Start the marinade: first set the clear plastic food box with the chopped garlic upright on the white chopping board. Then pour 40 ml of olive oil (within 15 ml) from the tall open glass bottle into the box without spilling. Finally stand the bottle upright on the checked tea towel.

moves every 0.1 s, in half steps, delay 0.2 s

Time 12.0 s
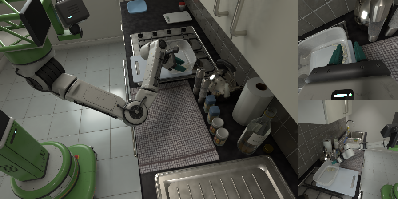C549 R541670454577561518508519402038e478652363

R484448494
R485432485499502498507
R499422461497502497500
R520424438497504497515
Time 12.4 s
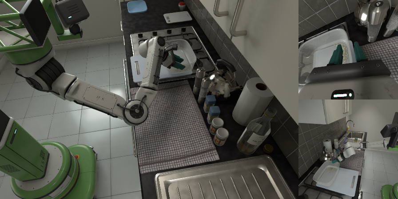C549 R539662453578561518508519402038e480648363

R542440420497506497500
R556458412494508496519
R562470405494508496500
R560476399494508496510
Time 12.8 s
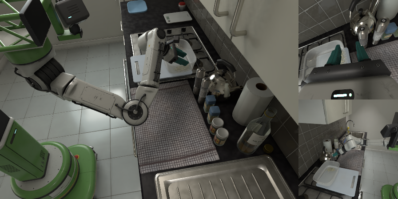C549 R544649439579559514505516401056e480641353

R557484396494508496500
R552488396494508496508
R549494393494506496500
R544500391493506494507
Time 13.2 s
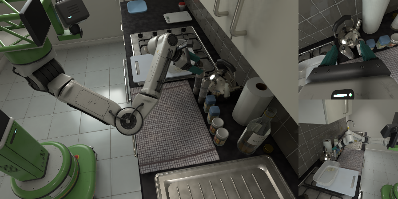C549 R557644417582558506500511401074e475639341

R538506389493508494500
R534510389494508496504
R529516388496508495500e460506451
R525522388496506495500
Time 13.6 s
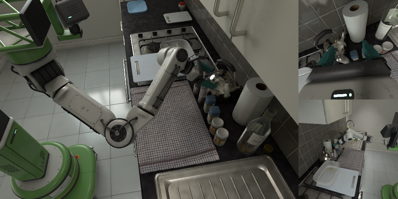C549 R566644394584555499495506400088e467640331

R521526388494506496500
R517530389494506496505
R518534393494508496500
R525536399497508497500
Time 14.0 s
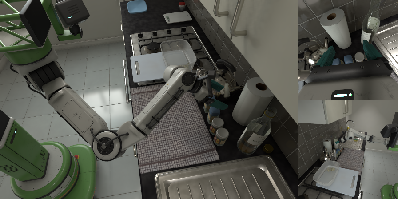C549 R571650370585552493490503401093e458643322

R538538424497504497500
R548536448
R543530473
R530518490
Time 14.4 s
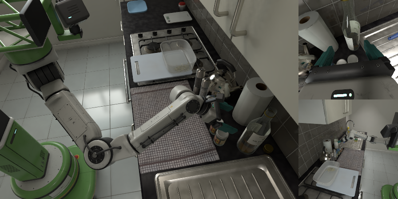C549 R577658351586550488486500401094e455645320

R514508498
R504502500
R500498500500502500500
hold
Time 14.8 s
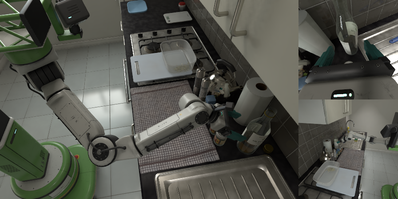C549 R583661348586550488486500401094e457645322

hold
hold
hold
R510506498
R522514495
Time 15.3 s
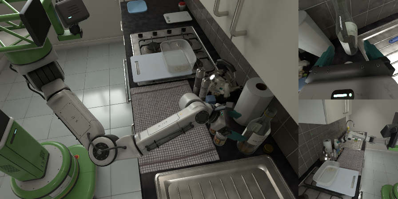C549 R583661348586550487485500401094e457645322

R534522494
R543526493
R544528492
R544526492
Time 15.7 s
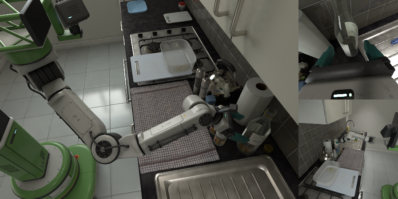C549 R589665347586550487485500401094e461645326

R543522493
R539522495
R533520495
R524514496
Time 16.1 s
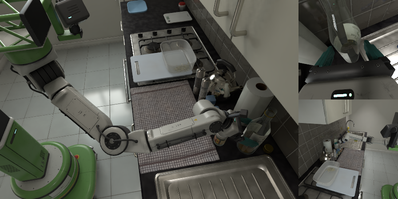C549 R598670345586550488486500401094e468643333

R513506499
hold
hold
R500498500499500498460
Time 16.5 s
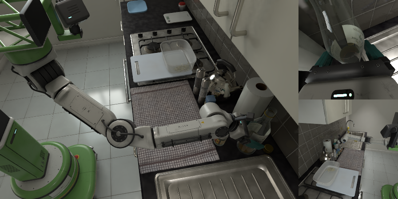C549 R603673345586550487485500401094e471642336

R500500500500500500460
R500500500500500500460
hold
R500498500500500500460
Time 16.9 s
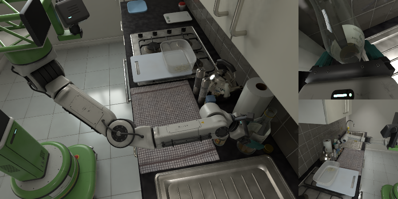C549 R603673345586550487485500401087e471642336

R500498500500500500460
R500498500500500500490
R500498500500500500490
R500498500500500500490
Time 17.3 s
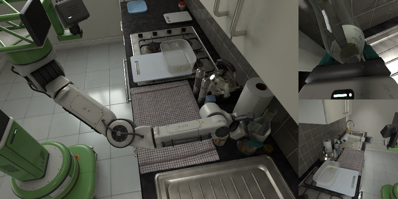C549 R603673345586550487485500401078e471642336

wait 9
R498484501
R498466501
R500436500
R497416499
R496402502
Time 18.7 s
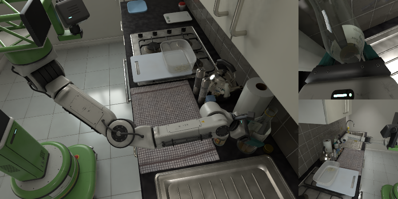C549 R603669345586550487485500401078e471639335

R490396506497500499500e503446481
R469408519496498500500
R443428534491498499500
R422460547487500501500
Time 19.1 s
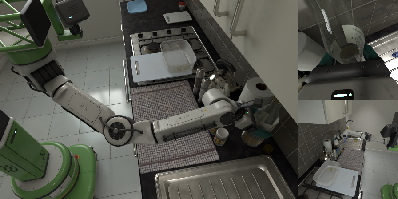C549 R601649346586550487486499401078e470630331

R412482558486500502500
R408498560486500502500
R409500562484498502500
R410502565482498503500
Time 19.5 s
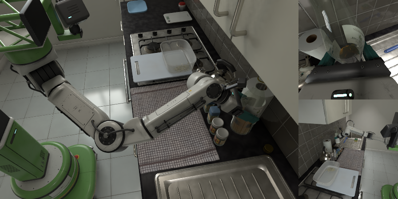C549 R584642357585549483486489402078e464630323

R412502569479500502500
R418502575475500502500
R425504581471500503500e530470525
R432506587469500504500e545438540
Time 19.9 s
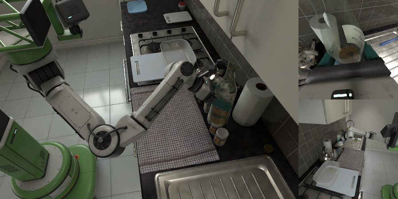C549 R566643371584548476487475404078e464629322

R437506589465500504500e558402556
R444506588463500505500e564384582
R450508588461500505500e563390606
R455504584463500505500e555394622
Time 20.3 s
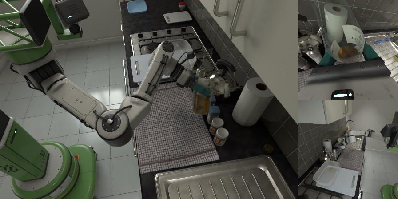C549 R552645389583543465489452413078e475611334

R457506579463500505500e544410631
R461504573463500505500e532428636
R463504572465500504500e523446633
R463506567465500504500e514460628
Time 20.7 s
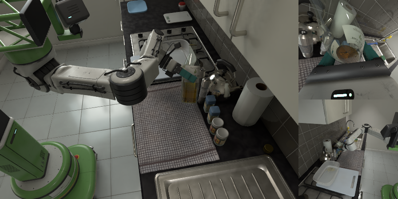C549 R542647406582536455491430429078e484592360

R466506564467500503500e505468628
R467506561467500503500e497474623
R468506559467500503500e494492611
R469506556468500502500e495510593
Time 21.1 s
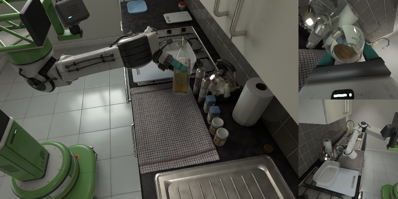C549 R535649420581526447493414449078e486585387

R473504550473500503500e491508582
R479504539479498502500e487502568
R485500526486498502500e488496548
R492498512492500501500e494498526
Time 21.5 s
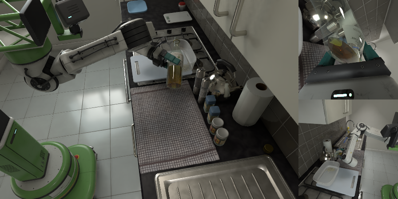C549 R529650432580516442496405468078e485586405

Re498500510
hold
hold
R500494500496500500500
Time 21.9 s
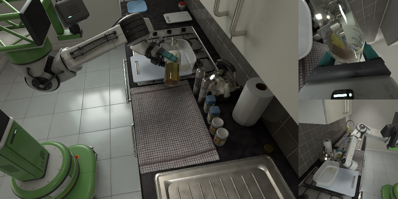C549 R528651434580514442496404473078e484586408

R499494498489500500500
R499490498486500502500e492492518
R499488498483500501500e488486524
R499488498481500501500e488488524
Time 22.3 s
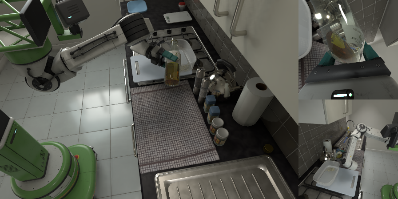C549 R528651434580511441497403477078e483585410

R497490499481500501500e489490522
R499490498484500502500e491492519
R499490498484500502500e492494516
R499490498486500502500e494496516
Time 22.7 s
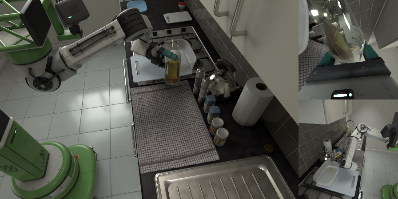C549 R528649434580505440498401490078e481583415

R498490501489500500500e493494514
R498490501491500499500e494496511
R500492500491500499500e495498509
Re498498505
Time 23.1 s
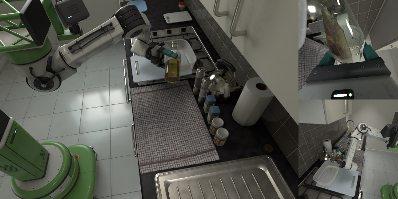C549 R528648434580500440500400499078e480583417

hold
hold
hold
hold
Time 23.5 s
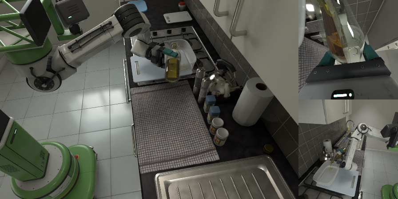C549 R528647434580499440500400502078e480583418

hold
hold
hold
hold
